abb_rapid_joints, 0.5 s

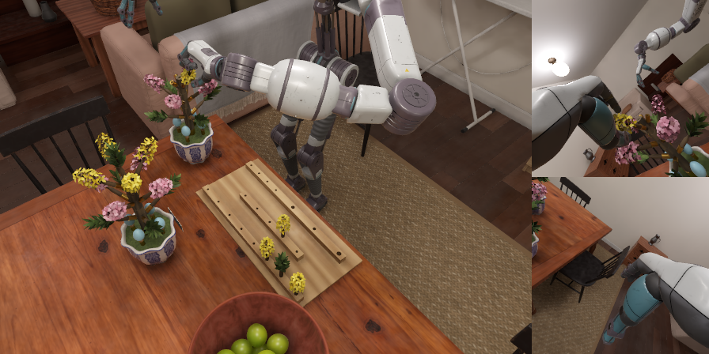R joints -23 67 43 130 65 -73 24, 469 -504 1114, 0 0 -100, 100 0 0, 119, tips 21 -14 152, 30 130 154, 6 130 155. L joints 68 55 -57 114 124 -39 -63, 600 34 1187, 22 -61 -76, 6 79 -61, 30, tips 21 -23 153, 22 -93 155, 9 -54 92. Torso joints 550. Base. Camera 1083 948 1866, -42 -50 -76, -75 66 -1
T_ROB_R: MoveAbsJ [-23.2,67.3,43.4,129.5,65.0,-72.9,23.5], vmax, fine, tool0;
T_ROB_R: g_MoveTo 119.0;
T_ROB_R: Set_thumb [21.3,-13.6,151.9];
T_ROB_R: Set_index [30.0,129.6,153.6];
T_ROB_R: Set_middle [5.7,130.3,154.5];
T_ROB_L: MoveAbsJ [67.9,54.5,-57.3,113.6,124.1,-38.7,-62.8], vmax, fine, tool0;
T_ROB_L: g_MoveTo 30.2;
T_ROB_L: Set_thumb [21.3,-22.8,153.1];
T_ROB_L: Set_index [21.7,-92.6,154.8];
T_ROB_L: Set_middle [8.7,-54.2,91.8];
Set_torso [549.9];
Set_base [0.0,0.0,0.0];

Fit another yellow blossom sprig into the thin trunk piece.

T_ROB_R: MoveAbsJ [-23.1,67.4,43.4,129.5,65.0,-72.9,23.6], vmax, fine, tool0;
T_ROB_L: MoveAbsJ [69.7,61.8,-55.2,112.6,127.7,-45.4,-63.7], vmax, fine, tool0;
T_ROB_L: g_MoveTo 35.5;
T_ROB_L: Set_thumb [21.3,-19.2,153.1];
T_ROB_L: Set_index [21.7,-96.1,154.8];
T_ROB_L: Set_middle [8.7,-54.3,91.8];
Set_base [0.0,-0.1,0.0];
